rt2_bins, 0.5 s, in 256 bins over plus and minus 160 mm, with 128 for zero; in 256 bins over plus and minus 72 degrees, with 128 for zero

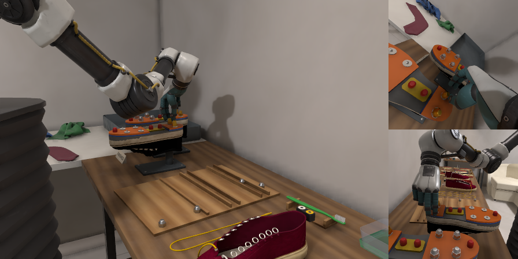R 566 -366 176, 0 0 -100, 78 62 0, 18, tips 12 32 123, 24 66 125, 6 65 125, -10 40 66, -21 39 60. Base. Camera -602 -577 418, 97 10 -24, 10 -99 -1

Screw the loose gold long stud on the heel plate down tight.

0 119 125 128 128 128 128 191 129 127 128 128 128 128 128 128 128 128 128 128 128 128 128 128 128 128
